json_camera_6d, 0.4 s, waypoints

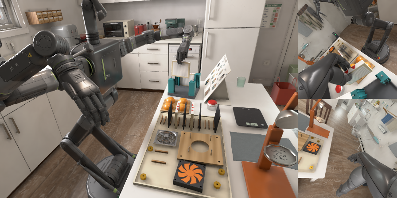R -168 43 555, 6 88 47, 78 26 -57, 96, tips 15 -12 123, 21 106 124, 4 106 125, -13 107 122, -28 104 102. L 228 -266 1319, 5 88 47, 50 -43 75, 10, tips 14 -34 125, 24 -59 125, 6 -59 125, -10 -43 56, -22 -42 51. Base. Camera 1452, -6 -88 -47
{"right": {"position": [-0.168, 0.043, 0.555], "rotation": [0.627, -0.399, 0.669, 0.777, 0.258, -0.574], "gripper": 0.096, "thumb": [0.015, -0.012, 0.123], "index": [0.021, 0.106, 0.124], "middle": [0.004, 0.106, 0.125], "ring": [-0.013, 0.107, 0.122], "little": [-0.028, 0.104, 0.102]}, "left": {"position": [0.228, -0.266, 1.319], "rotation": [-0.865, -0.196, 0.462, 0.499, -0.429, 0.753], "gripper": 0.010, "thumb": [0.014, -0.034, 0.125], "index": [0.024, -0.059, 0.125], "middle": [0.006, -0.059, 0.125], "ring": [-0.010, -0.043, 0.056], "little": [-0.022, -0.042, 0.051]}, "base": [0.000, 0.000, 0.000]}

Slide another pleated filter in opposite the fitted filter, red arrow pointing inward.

{"right": {"position": [-0.168, 0.044, 0.556], "rotation": [0.618, -0.403, 0.675, 0.784, 0.257, -0.565], "gripper": 0.096, "thumb": [0.015, -0.012, 0.123], "index": [0.021, 0.106, 0.124], "middle": [0.004, 0.106, 0.125], "ring": [-0.013, 0.107, 0.122], "little": [-0.028, 0.104, 0.102]}, "left": {"position": [0.248, -0.264, 1.361], "rotation": [-0.902, -0.157, 0.403, 0.429, -0.446, 0.786], "gripper": 0.000, "thumb": [0.015, -0.046, 0.121], "index": [0.023, -0.055, 0.124], "middle": [0.006, -0.053, 0.123], "ring": [-0.010, -0.042, 0.056], "little": [-0.021, -0.042, 0.051]}, "base": [0.000, 0.000, 0.000]}
